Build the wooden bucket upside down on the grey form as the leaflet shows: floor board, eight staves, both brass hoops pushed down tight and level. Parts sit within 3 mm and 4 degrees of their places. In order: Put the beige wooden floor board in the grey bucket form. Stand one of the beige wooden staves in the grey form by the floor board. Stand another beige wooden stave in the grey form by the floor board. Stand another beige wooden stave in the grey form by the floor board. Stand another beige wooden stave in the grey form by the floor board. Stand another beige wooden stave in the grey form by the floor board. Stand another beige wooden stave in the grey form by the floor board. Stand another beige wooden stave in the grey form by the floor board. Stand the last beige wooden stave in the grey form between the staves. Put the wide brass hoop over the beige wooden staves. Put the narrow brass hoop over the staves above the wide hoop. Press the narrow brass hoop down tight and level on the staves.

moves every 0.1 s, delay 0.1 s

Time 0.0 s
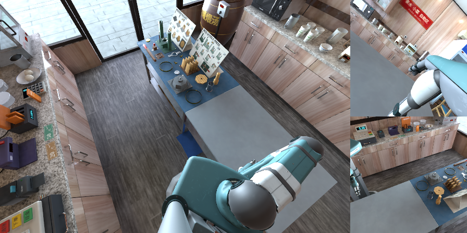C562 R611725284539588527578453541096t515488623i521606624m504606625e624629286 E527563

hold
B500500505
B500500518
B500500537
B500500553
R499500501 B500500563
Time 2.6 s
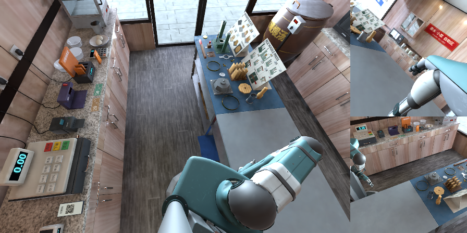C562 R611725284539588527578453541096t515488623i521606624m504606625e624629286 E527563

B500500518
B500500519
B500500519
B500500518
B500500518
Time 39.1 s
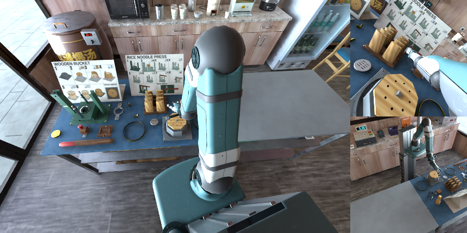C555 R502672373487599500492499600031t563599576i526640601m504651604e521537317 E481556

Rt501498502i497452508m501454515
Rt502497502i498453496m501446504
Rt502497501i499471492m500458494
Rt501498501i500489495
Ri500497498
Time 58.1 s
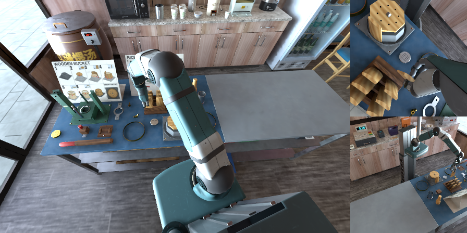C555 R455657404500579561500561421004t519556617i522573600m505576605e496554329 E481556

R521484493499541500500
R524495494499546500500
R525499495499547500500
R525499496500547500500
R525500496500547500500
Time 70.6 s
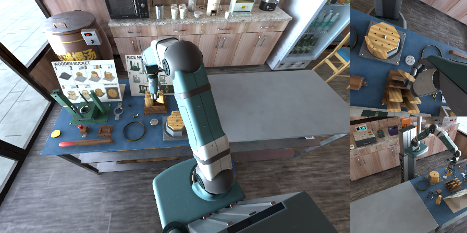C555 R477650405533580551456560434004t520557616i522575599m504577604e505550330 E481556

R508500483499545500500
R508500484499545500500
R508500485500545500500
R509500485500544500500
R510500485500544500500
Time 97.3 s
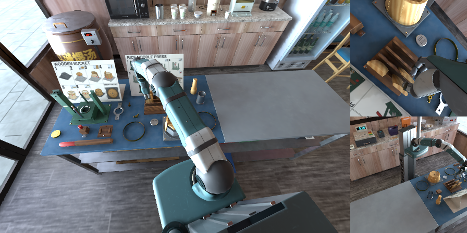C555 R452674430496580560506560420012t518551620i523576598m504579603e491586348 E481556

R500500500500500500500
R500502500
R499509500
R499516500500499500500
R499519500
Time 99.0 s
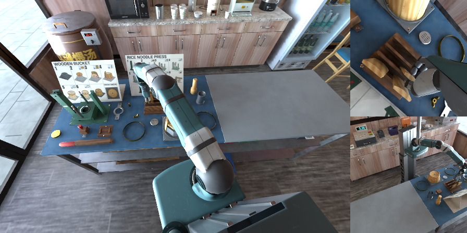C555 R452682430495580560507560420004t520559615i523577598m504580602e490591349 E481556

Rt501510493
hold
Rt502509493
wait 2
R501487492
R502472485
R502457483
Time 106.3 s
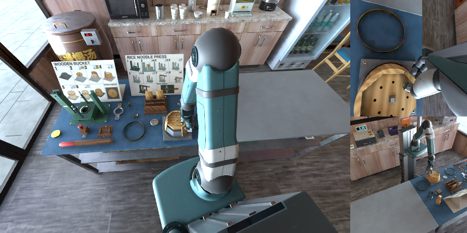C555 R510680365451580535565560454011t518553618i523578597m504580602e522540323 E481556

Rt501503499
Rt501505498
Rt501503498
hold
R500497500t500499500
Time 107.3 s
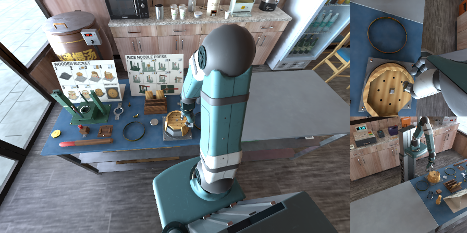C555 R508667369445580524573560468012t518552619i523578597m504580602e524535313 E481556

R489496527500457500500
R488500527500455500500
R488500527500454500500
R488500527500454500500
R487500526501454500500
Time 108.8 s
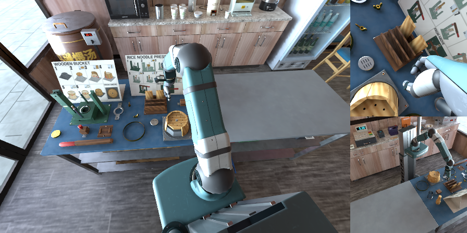C555 R490666403529580447462560570011t518553619i523578597m504580602e511559341 E481556

R487500518500455500500
R487500518500455500500
R487501517500454500500
R487501517501454500500
R488500517501454500500
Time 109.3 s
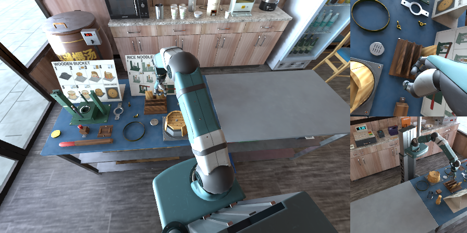C555 R484666414558580486422560520011t518553619i523578597m504580602e505567345 E481556

R489500517500454500500
R490500517500454500500
R491500518500454500500
R491500519500454500500
R491500520500454500500
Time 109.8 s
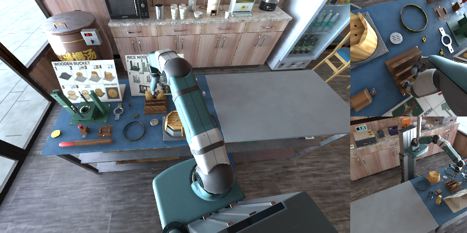C555 R479666425550580534434560456011t518553619i523578597m504580602e501573348 E481556

R491501520500454500500
R492500520501454500500
R492500521500454500500
R492502521500456500500
R494514517500464500500
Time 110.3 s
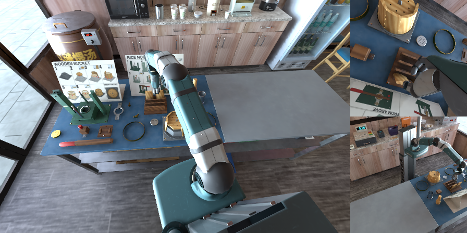C555 R473667437510580559488560421011t518553619i523578597m504580602e500581351 E481556

R496524513501475500500
R498519507501487500500
hold
R500500500
hold
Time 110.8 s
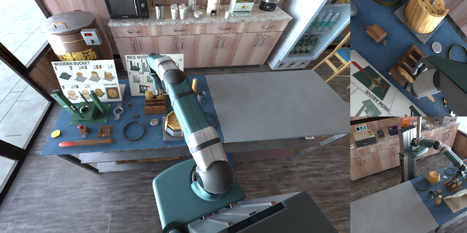C555 R471673440495580560506560421011t518553619i523578597m504580602e500587353 E481556

R500502500500500500500
R500509501
R500516501
R501520501
R501517500
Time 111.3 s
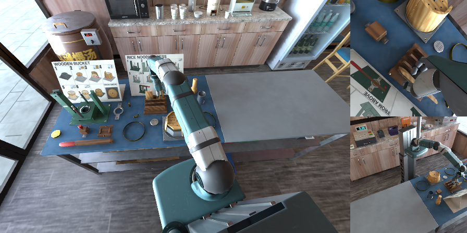C555 R471679441495580560506560421011t518553619i523578597m504580602e500591354 E481556

R500510499
hold
R500500500
hold
Rt502509495
R500500500t502510494
Rt502510494
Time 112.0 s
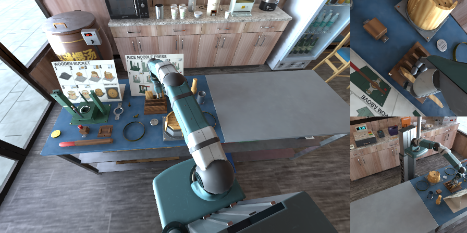C555 R471682441495580560506560421007t519557616i523578597m504580602e499592354 E481556

Rt502510493m500499500
hold
Rt501509493
Ri500499500
Rt501508494
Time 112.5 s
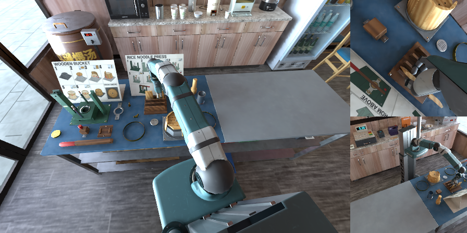C555 R471682440495580560506560420004t520561614i523579597m504581601e499592354 E481556

hold
hold
R501487493500499500500
R501473485
R502458482
R502451483t502508494
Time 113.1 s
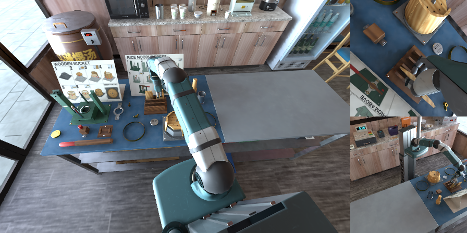C555 R471672436494579560507561421004t520561614i523579597m504581602e500580351 E481556

R502446483499502500500
R503447479499504500500
R507462465499509500500
R511481451499514500500t501507495
R513493442499517500500
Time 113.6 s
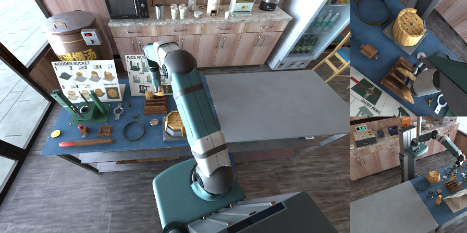C555 R475651420502579561497561421004t521561614i523579597m504581602e504557337 E481556

R514498440499518500500
R514500439499518500500
R514501440499517500500
R514500440499517500500
R514500440499517499500
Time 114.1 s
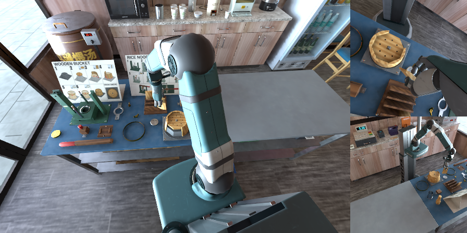C555 R483650389520579558473561426004t521561614i523579597m504581602e510539317 E481556

R514500440499516499500
R514502442499515499500
R513511450499514499500
R512523461499511499500
R509538480499507500500
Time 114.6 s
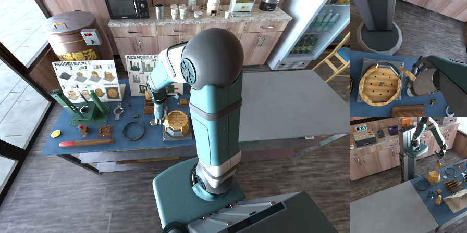C555 R490655362534580550455560434004t521561614i523579597m504581602e515532304 E481556

R506544496
R502531502
R501512501
hold
hold
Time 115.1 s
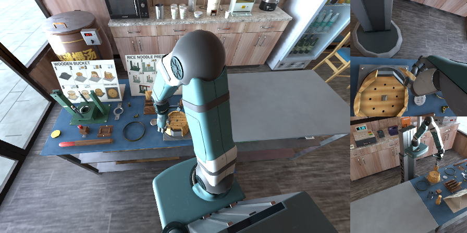C555 R492667360535580549453560435004t521561614i523579597m504581602e510536311 E481556

R499512501500498500500
R498524501
R500528502499498500500
R502523503
R505515506
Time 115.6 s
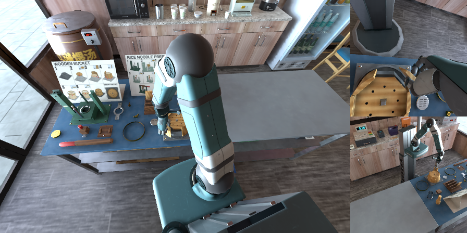C555 R492677361534580549455560434004t521561614i523579597m504581602e506541319 E481556

R507507508
R508502508
R507501507
R505502505
R503503504
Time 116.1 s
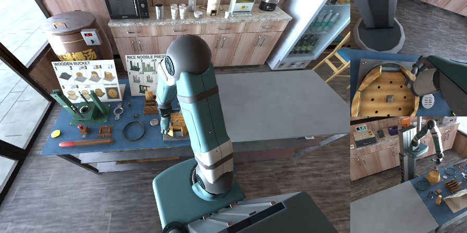C555 R495679365534580550455560434003t521561614i523579597m504581601e507543322 E481556

hold
R501501501
hold
hold
Rt498494504i500499500m500499500
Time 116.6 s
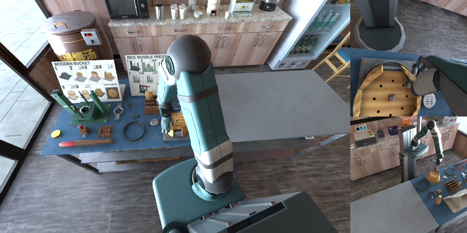C555 R495680365534580550455560434003t521561614i523579597m504581601e507543323 E481556

Rt497490506
Rt497490505i500501500
Rt497491504i500501500m500501500
Rt500499500
Rt501504498
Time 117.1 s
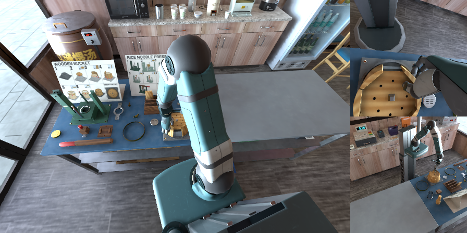C555 R495680365534580550455560434015t517550620i523579597m504581601e507543323 E481556

hold
hold
Rt500501500
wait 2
R500483500
R499467502500500500500
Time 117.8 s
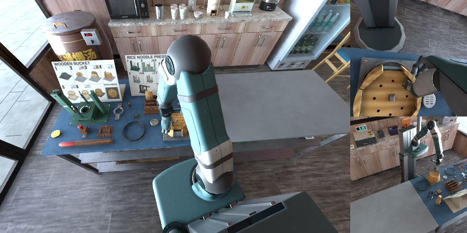C555 R496678365534580550455560434010t518554618i523579597m504581601e508542321 E481556

R493464512500497500500
R485472525500493500500
R477485539500490500500
R473495547501488500500
R472500550501487501500
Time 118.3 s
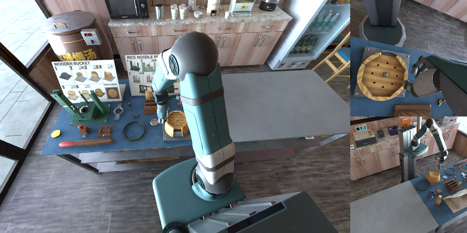C555 R487666380527580554464560429010t518554618i523579597m504581601e508542321 E481556

R471501550501486501500
R471501550501486501500
R471501550501487501500
R471501551501487501500
R470500551502487501500
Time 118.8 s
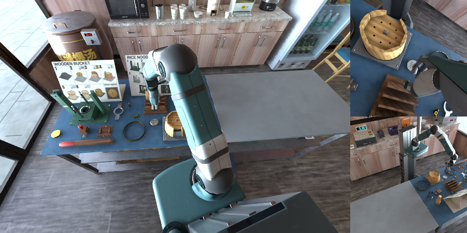C555 R471666407513580559482561422010t518554618i523579597m504581601e500556335 E481556

R470500550502487501500
R471501550502487501500
R472501549501487500500
R474502547501488500500
R479511537502490501500
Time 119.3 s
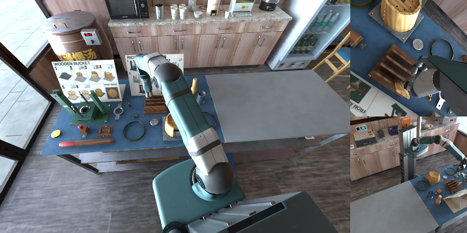C555 R455666432499579561500561421010t518554618i523579597m504581601e493583348 E481556

R486523525502494501500
R493521514502497501500
R497510506
hold
hold
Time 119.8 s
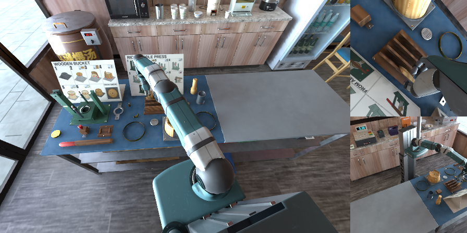C555 R451673439495578562505563422010t518554618i523579597m504581601e491599352 E481556

R499509500500499500500
R499518500
R499521499
R500516500
R500510500
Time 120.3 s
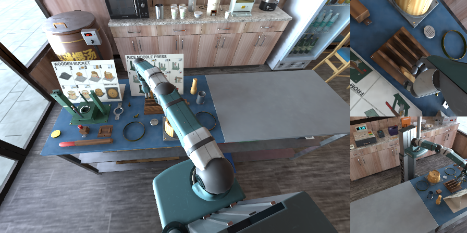C555 R451681439494578562505563422010t518554618i523579597m504581601e490603352 E481556

hold
hold
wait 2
Rt502510494
hold
Rt502510494
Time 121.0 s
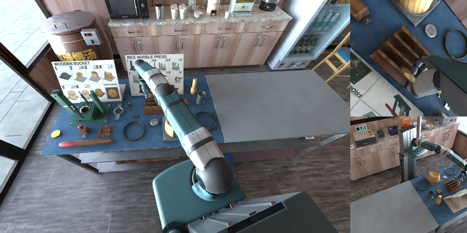C555 R451682439494578562505563422006t519559616i523579597m504581601e490604352 E481556

Rt502509493
Rt502509493
R501500500i500499500
hold
hold
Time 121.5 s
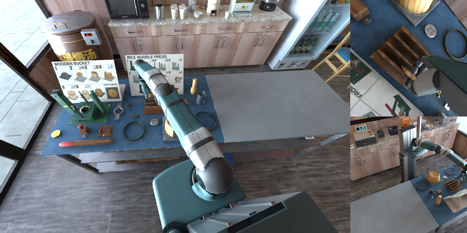C555 R451681439494578562505562422004t520562613i523580596m504582601e490604352 E481556

hold
R500486492499500500500
R501471485498500499500
R501455482
R503449483
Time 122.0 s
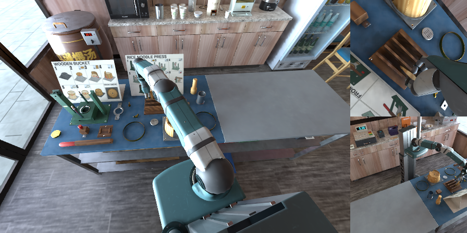C555 R451674435495579561506561421004t521562613i523580597m504582601e491590350 E481556

R506445483499500499500
R511448479499499499500
R521465466
R530484454499498500500
R535495448499497500500
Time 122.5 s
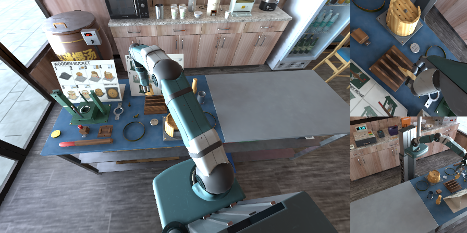C555 R458651422494579561507561421004t521563613i523581597m504582601e498560337 E481556

R536499447
R536501448499498499500
R536501447499498499500
R536500447499498499500
R536500447
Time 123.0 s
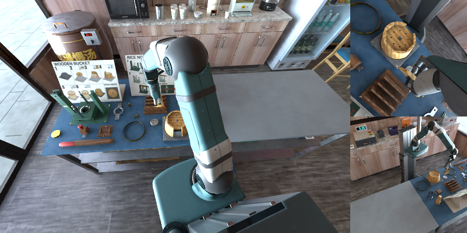C555 R476651394491579561511562422004t521563613i523581597m504582601e509540318 E481556

R536501448499499499500
R536501448499499499500
R536500448499499499500
R535502449499499499500
R531511455
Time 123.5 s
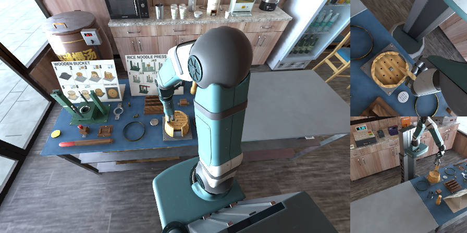C555 R495651367490579561513561422004t521563613i523581597m504582601e521529298 E481556

R525523465
R514537484
R505544499
R500531504
R499512502
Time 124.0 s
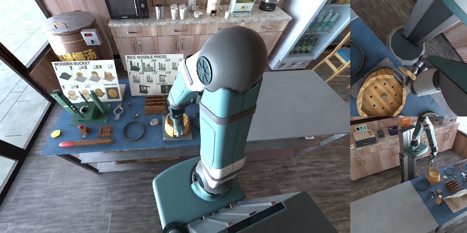C555 R504667356490580560513561422004t521563613i523581597m504582601e519532305 E481556

R500500499
R500499499500500500500
hold
hold
R499509501
